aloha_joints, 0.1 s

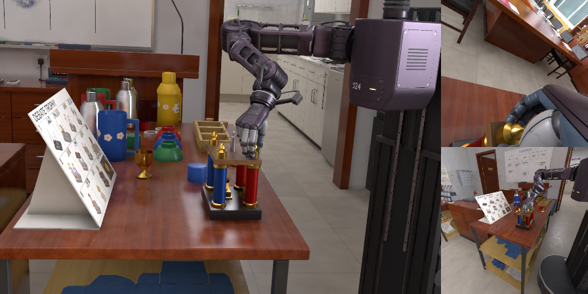R joints 94 42 -115 132 38 -57 76, 414 -39 930, 0 0 -100, 84 54 0, 23, tips 13 20 104, 19 55 105, 5 56 106, -8 35 48, -18 35 43. Torso joints 682. Base. Camera 1051 1065 1245, -43 -87 -23, -90 43 5
[1.632, 0.727, -2.001, 2.304, 0.670, -1.001, 1.331, 0.28, 0.013, 0.020, 0.104, 0.019, 0.055, 0.105, 0.005, 0.056, 0.106, -0.008, 0.035, 0.048, -0.018, 0.035, 0.043, 0.682, 0.000, 0.000, 0.000]

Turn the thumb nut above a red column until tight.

[1.770, 0.731, -2.162, 2.198, 0.895, -0.601, 0.842, 0.35, 0.013, 0.018, 0.104, 0.019, 0.059, 0.105, 0.005, 0.059, 0.106, -0.008, 0.034, 0.048, -0.018, 0.034, 0.043, 0.684, 0.000, 0.000, 0.000]
